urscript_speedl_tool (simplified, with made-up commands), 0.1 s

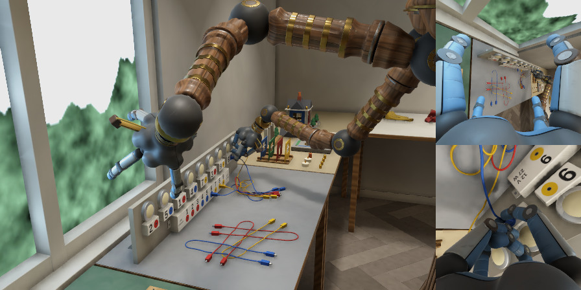R 62 630 1901, -58 78 23, -72 -62 30, 0, tips 0 18 152, 12 -21 170, 0 -24 110, -9 -19 168. L -167 307 955, -33 51 79, -47 -82 33, 195, tips 0 110 179, 110 0 179, 0 -110 179, -110 0 179. Base. Camera 747, -1 29 96, 100 3 0

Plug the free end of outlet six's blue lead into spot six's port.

right: speedl(in_tool([0.007, -0.003, -0.003, 0.00, 0.00, 0.00]), a=5)
right: rq_move(255)
right: set_thumb([0.000, 0.000, 0.000])
right: set_index([0.000, 0.000, 0.000])
right: set_middle([0.000, 0.000, 0.000])
right: set_ring([0.000, 0.000, 0.000])
left: speedl(in_tool([0.004, 0.000, 0.004, 0.00, 0.00, 0.00]), a=5)
left: rq_move(0)
left: set_thumb([0.000, 0.000, 0.000])
left: set_index([0.000, 0.000, 0.000])
left: set_middle([0.000, 0.000, 0.000])
left: set_ring([0.000, 0.000, 0.000])
set_base([0.003, 0.000, 0.01])
